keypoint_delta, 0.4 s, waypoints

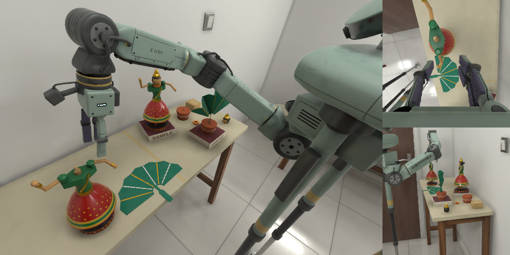R -199 322 335, -12 98 -13, -63 3 78, 56. Base. Camera 1377, 6 60 80, 99 -11 0

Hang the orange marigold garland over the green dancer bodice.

R575519626492500493524505522 B500500500
